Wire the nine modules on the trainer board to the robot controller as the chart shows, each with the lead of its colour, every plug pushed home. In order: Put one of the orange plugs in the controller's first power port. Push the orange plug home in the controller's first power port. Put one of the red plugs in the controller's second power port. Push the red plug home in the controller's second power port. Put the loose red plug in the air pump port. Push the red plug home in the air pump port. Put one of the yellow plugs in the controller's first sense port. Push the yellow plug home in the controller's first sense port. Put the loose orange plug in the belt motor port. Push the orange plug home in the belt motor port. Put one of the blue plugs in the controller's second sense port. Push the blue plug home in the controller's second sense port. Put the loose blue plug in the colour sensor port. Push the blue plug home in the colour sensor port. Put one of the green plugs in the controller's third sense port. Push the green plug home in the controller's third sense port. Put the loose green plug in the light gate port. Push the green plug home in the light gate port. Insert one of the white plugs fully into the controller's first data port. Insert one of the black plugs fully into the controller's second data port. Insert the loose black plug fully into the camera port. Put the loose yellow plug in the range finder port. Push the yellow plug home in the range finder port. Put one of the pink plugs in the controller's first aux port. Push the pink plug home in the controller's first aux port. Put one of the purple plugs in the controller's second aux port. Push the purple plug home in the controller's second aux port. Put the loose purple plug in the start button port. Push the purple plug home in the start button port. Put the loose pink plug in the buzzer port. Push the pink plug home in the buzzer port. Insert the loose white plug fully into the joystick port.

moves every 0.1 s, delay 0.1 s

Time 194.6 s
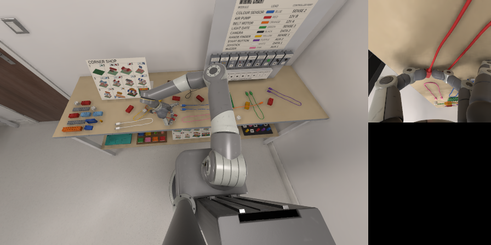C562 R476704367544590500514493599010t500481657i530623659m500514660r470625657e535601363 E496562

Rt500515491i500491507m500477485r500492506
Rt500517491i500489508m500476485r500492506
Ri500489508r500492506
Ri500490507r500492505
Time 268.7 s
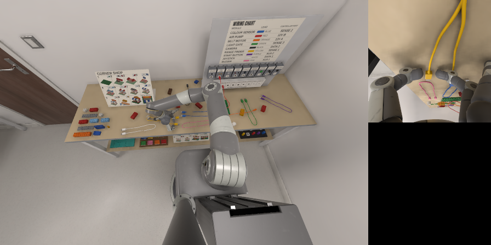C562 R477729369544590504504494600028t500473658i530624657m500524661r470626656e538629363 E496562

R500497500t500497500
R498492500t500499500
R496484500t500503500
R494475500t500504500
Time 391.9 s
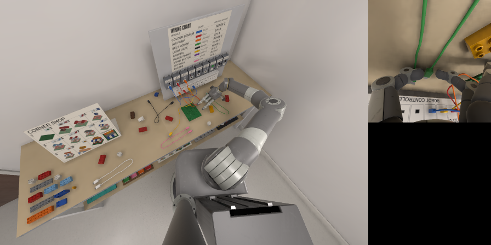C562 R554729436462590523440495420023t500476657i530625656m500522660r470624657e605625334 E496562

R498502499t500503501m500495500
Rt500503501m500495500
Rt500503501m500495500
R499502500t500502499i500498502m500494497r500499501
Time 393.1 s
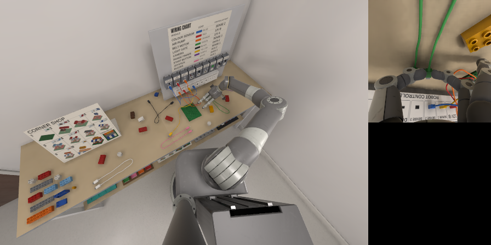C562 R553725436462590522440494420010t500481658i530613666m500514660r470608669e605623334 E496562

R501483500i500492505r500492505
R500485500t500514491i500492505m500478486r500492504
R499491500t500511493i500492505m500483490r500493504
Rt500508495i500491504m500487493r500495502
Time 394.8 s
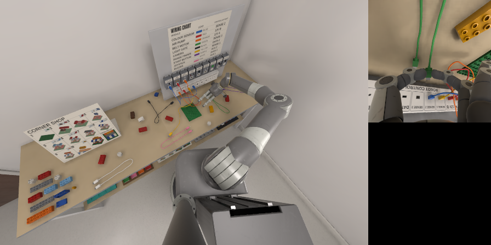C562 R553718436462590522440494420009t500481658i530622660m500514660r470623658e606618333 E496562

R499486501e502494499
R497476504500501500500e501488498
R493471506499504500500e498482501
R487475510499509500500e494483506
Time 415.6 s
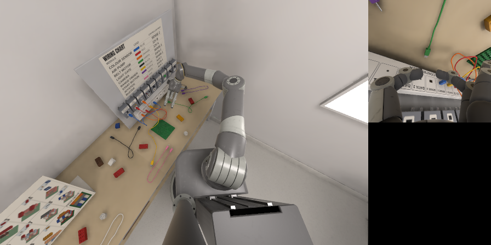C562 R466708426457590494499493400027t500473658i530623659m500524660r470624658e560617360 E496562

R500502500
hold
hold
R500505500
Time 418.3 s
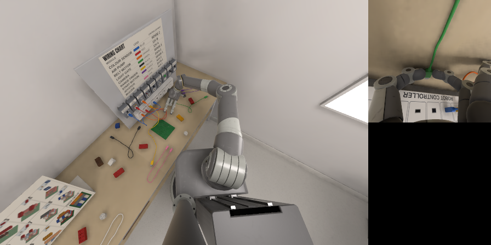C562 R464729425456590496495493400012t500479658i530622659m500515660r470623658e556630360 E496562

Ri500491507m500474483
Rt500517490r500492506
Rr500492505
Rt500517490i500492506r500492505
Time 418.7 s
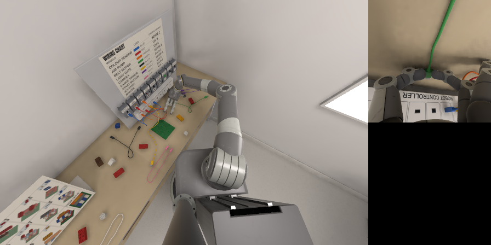C562 R464729425456590495495492400010t500480657i530620661m500514659r470613666e556630361 E496562

Rr500493504
Rr500492504
hold
R501500500t500517490i500492506r500493503
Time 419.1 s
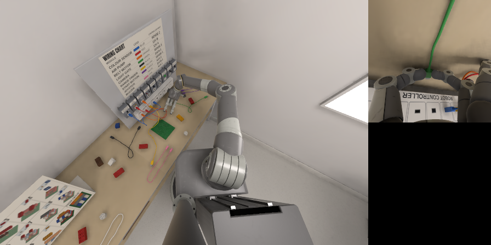C562 R464729425456590495495492400010t500480657i530619662m500514659r470604672e556630361 E496562

R503497499r500493503
R505492497
R508488496i500492506m500473483
R510485495i500492505
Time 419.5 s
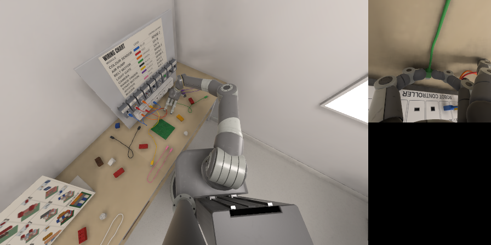C562 R465727424456590495495492400010t500480657i530614666m500514659r470596675e558628360 E496562

R510483494t500515492i500492505m500477486r500497502
R510483494t500512494i500492505m500482490r500494503
R508486494t500510495i500492504m500485492r500495502
R505492497i500495502r500499500
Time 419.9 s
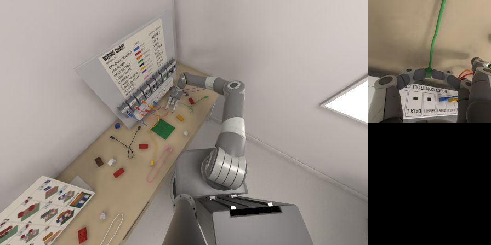C562 R470720422456590496494493400010t500480658i530604672m500514660r470593677e565622359 E496562

R501497499t500509496m500486493
Ri500497501r500502499
Ri500496502r500502499
Ri500496502
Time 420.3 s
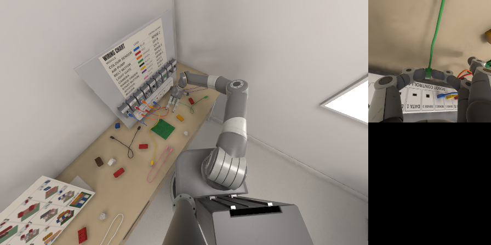C562 R471718421456590496495493400011t500480658i530598675m500514660r470593677e567621358 E496562

Ri500509495r500508497
Ri500516491r500516491
Ri500516491r500516491
Ri500515490r500516490
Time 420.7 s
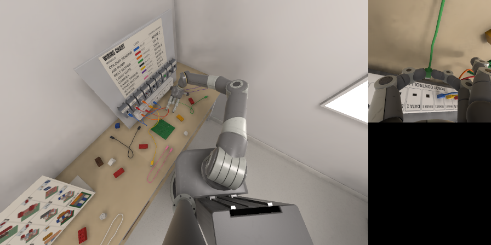C562 R471718421456590496495493400011t500480658i530607670m500514660r470604671e567621358 E496562

Ri500515489r500515489
Ri500513489r500513490
Rr500510492
hold
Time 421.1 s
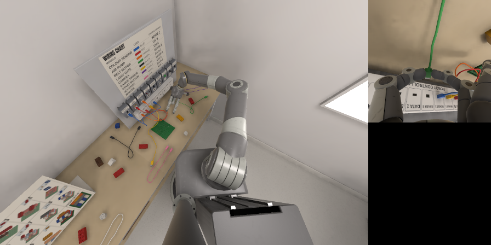C562 R471718421456590496495493400011t500480658i530624658m500514660r470623658e567621358 E496562

hold
hold
R500493500
R499485499
R496475498500502500500e506486498
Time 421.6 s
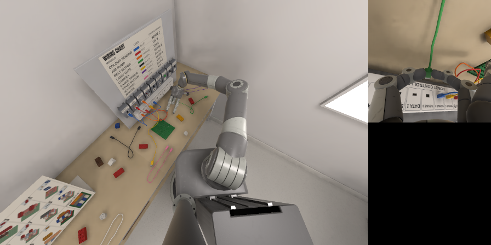C562 R471717421456590496495493400011t500480658i530626655m500514660r470627655e567620358 E496562

R493470495500506500500e508482497
R488474488500512500500
R483482483500517499500
R479497482500519499500
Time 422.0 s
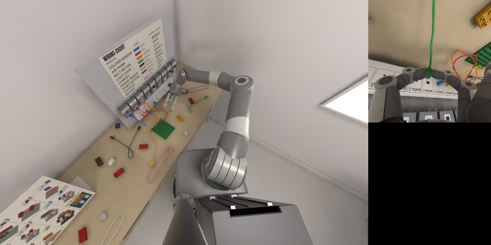C562 R467706418455590501485493401011t500480658i530626655m500514660r470627655e569612357 E496562

R477508485500519500500
R478515492500514500500
R479517500500509500500
R482516506e482512506
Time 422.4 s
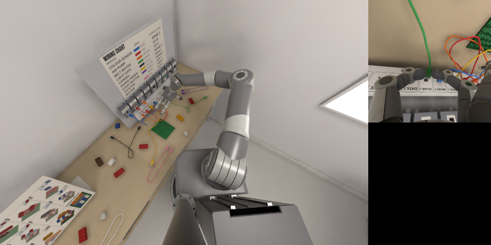C562 R458709413458590512459493409011t500480658i530626655m500514660r470626655e565606359 E496562

R485514508e485516505
R490509507500500500500
R493505504
R497503502
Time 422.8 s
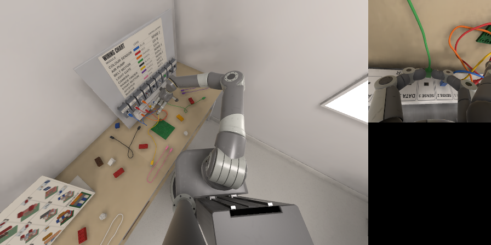C562 R451714415459590513456493410011t500480658i530626655m500514660r470626655e557610361 E496562

hold
hold
hold
R497495502502500498500
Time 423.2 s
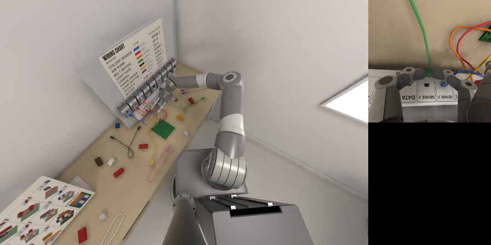C562 R450715416459590514456493410011t500480658i530626655m500514660r470627655e556611361 E496562

R494492503504500497500
R493492503503500498500
R494494503
R496497503
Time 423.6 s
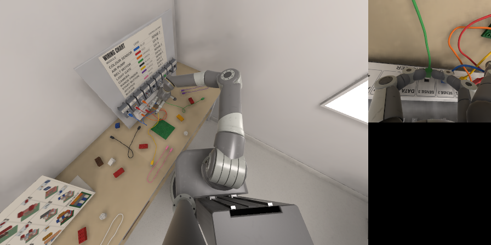C562 R448712417461591517456498410011t500480658i530626655m500514660r470627655e554607362 E496562

R497499502
hold
hold
hold
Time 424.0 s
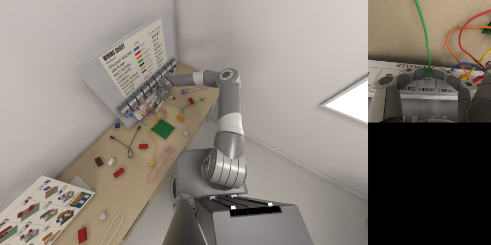C562 R447711418461591517456498410011t500480658i530626655m500514660r470627655e552607362 E496562

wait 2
R500500501
R499500501
R498500501
R498500502
R498500501
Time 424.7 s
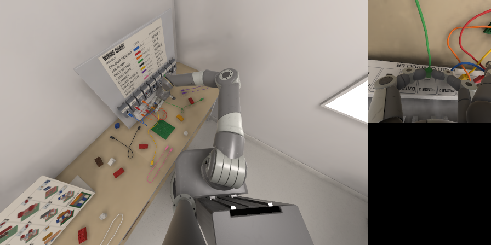C562 R447711418461591517456498410011t500480658i530626655m500514660r470627655e552608362 E496562

R498500499
R498500500
R499500501
R498500502502500499500
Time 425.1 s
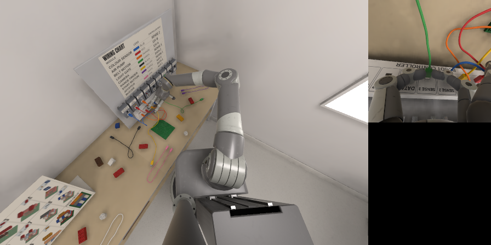C562 R446711419461591517456498410011t500480658i530626655m500514660r470627655e551608362 E496562

R497500502503501498500
R496500501
R497501501
R498501502497500502500
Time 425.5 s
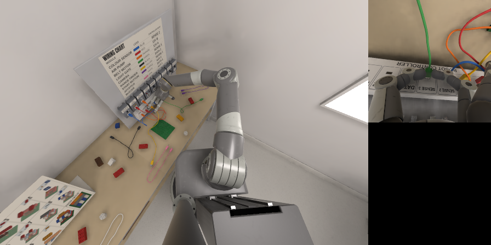C562 R445711419463591520455501411011t500480658i530626655m500514660r470627655e549606362 E496562

R498501502495500503500
R497501502
R496500502501500499500
hold
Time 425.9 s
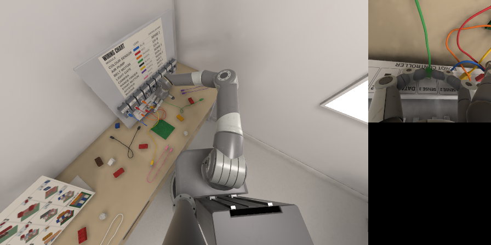C562 R445712419460591516455496411010t500480658i530626655m500514660r470627655e549609362 E496562

R496500501
hold
hold
R498500501t500495500i500498502m500510500r500498502
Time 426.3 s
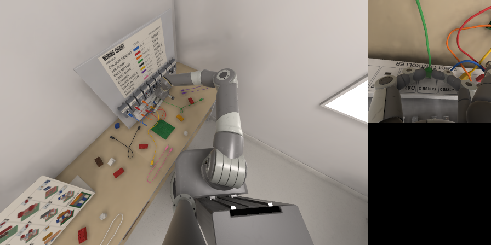C562 R444711419461591517455498411010t500480658i530626655m500514660r470627655e549608362 E496562

Rm500511500
R499500500t500494500m500512500
R502501499500500501500t500497500m500504501
R503501498501501505500t500499500m500502501
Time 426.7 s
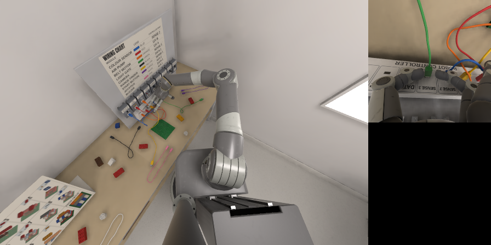C562 R445711419461591517456497410025t500475658i530625657m500524659r470625657e549608362 E496562

R505501498501503511500t500501500e528514496
R509503496502505520500m500499500e549528490
R511504494503507526500m500498500e561542482
R509505493503507526500e552545480
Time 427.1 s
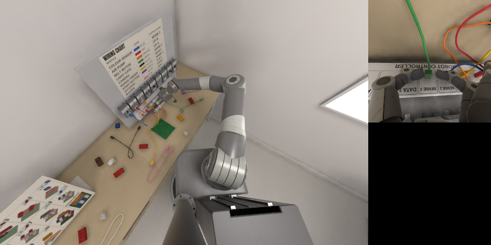C562 R447713418444580521452489413025t500475658i530625657m500524660r470625657e561614360 E496562

R506505495503506521500e539540480
R503504497502504512500
hold
R500501500500500501500
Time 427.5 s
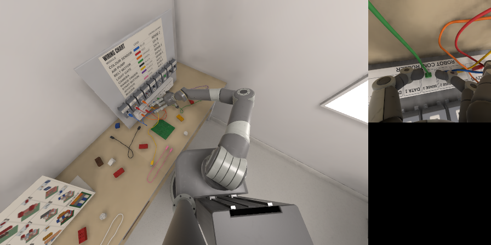C562 R449714417428563529449480416023t500476658i530624657m500522660r470625657e577630353 E496562

hold
R501500500
Rt500503500m500496500
Rt500504500m500495500
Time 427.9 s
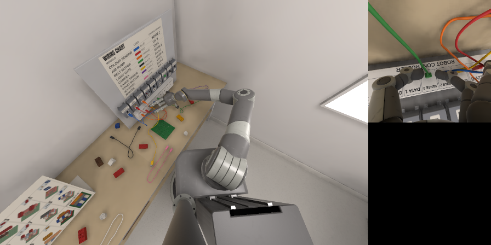C562 R449714417428563528449479416023t500476658i530624657m500522660r470625657e578630353 E496562

Rt500504500m500495500
Rt500504500m500495500
Rt500503500m500496500
Rt500504500
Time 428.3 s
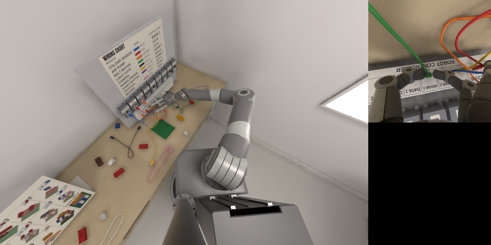C562 R449714417428563528449479416012t500480658i530624657m500516660r470625657e578630353 E496562

Rt500501499m500497499
Rt500504497i500495504m500491496r500497503
Rt500501499i500500501m500498499r500499500
R498500501t500501500i500501499m500503501r500501499
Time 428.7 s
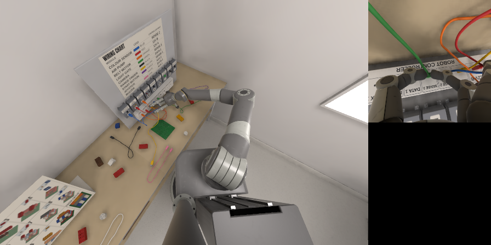C562 R449714417428563528449479416003t500483657i530622659m500510658r470623658e578630353 E496562

R496500502t500501501m500505502
R494500503
R494500504m500501501
R493499504
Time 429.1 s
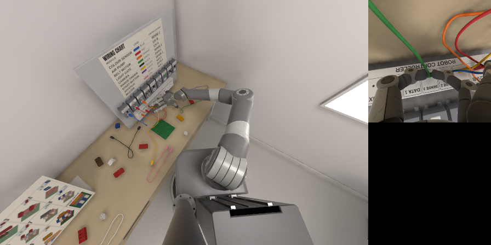C562 R448714418428563528449479417006t500485657i530624657m500514660r470625656e576631354 E496562

R491499505t500499502
R489499506
R488500506
Rt500497504
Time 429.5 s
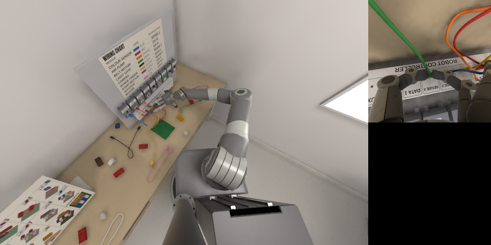C562 R446714419428563528449479417005t500486656i530624657m500514659r470625656e574631355 E496562

Rt500496503
R494498502t500499502i500498502m500497500r500497502
R497498500t500501500i500494505m500493497r500493506
R498499500t500504499i500493506m500491496r500493506
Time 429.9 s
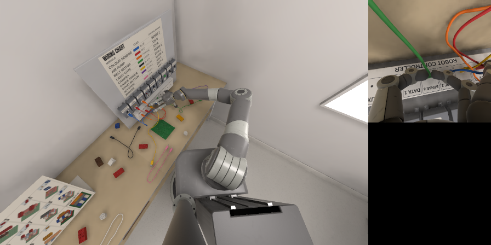C562 R446714419428563529449479417004t500486656i530624658m500513659r470623658e575631354 E496562

Rt500503500i500492506m500493497r500492506
Ri500492506m500496498r500492506
R498499501t500501501i500492506m500497499r500492506
Ri500492505m500498500r500492505
